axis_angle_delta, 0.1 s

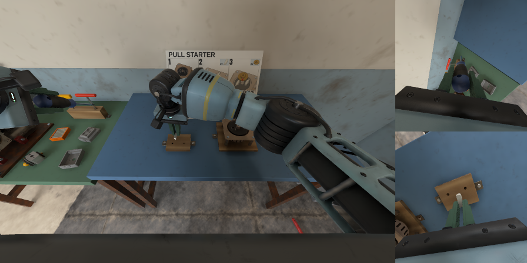R 543 87 65, 1 -1 -100, 14 99 -1, 9. L 488 383 256, 75 11 -65, -64 -12 -76, 33. Base. Head 0 50. Camera 203 1 473, 64 0 -76, 0 -100 0

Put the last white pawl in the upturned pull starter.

right position: 0.2 -3.4 2.1; rotation: 0.00 0.00 -1.00 21.2; gripper: 0.0
left position: 0.0 -0.1 0.0; rotation: 0.80 -0.58 0.16 0.1; gripper: 2.4
base: 0.0 0.0 0.0
